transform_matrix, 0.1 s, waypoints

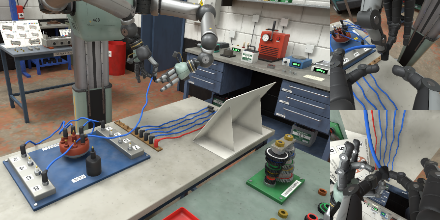R 382 122 278, 30 39 -87, -86 -29 -42, 10, tips 0 -14 144, 23 78 145, 0 13 146, -23 78 145. L 405 155 255, -51 -71 -49, -80 59 -1, 23, tips 0 23 130, 23 -85 142, 0 -18 131, -23 -90 139. Base. Camera 1455 -568 672, -74 53 -41, 56 82 6
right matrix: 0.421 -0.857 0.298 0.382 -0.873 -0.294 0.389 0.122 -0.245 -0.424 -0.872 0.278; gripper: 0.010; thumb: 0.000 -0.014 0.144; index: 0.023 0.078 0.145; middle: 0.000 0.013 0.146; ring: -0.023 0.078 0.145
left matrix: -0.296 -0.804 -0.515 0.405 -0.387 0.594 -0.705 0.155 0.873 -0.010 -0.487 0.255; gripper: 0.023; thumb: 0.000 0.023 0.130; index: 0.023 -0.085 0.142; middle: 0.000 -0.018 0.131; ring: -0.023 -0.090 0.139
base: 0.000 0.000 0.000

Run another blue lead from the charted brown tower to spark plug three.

right matrix: 0.125 -0.952 0.279 0.379 -0.933 -0.017 0.360 0.099 -0.338 -0.305 -0.890 0.288; gripper: 0.000; thumb: 0.000 0.008 0.132; middle: 0.000 -0.021 0.125; ring: -0.023 0.079 0.145
left matrix: -0.437 -0.771 -0.463 0.419 -0.436 0.632 -0.641 0.194 0.787 -0.078 -0.612 0.255; gripper: 0.030; thumb: 0.000 0.025 0.129; index: 0.023 -0.098 0.133; middle: 0.000 -0.023 0.131; ring: -0.023 -0.095 0.136
base: -0.001 0.000 0.001
